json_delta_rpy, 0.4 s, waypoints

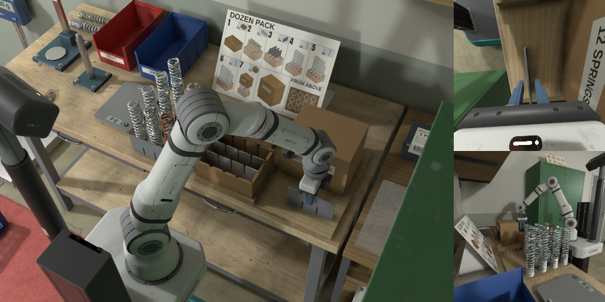R 415 -338 91, 0 0 -100, 100 1 0, 23. Base. Camera -397 -576 1300, 54 34 -77, 49 -87 -5

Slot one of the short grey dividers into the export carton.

{"arm": {"position": {"x": -0.3, "y": 0.2, "z": -6.2}, "rotation": {"roll": -0.3, "pitch": 0.0, "yaw": 0.0}, "grip": 0.00}}
